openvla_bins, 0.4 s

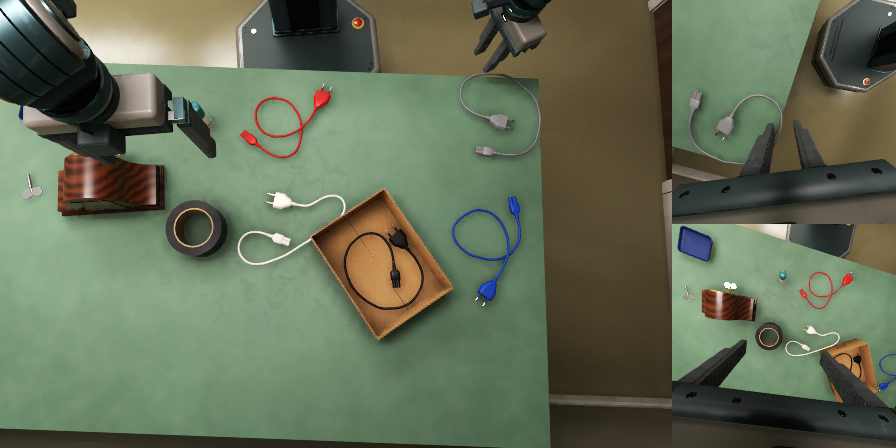R -242 -99 572, 0 14 99, 100 -8 2, 128. L 319 -355 897, -1 14 99, -41 -90 13, 33. Camera 906, 0 -14 -99

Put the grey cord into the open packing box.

128 128 128 128 128 128 255 128 128 130 128 128 128 65
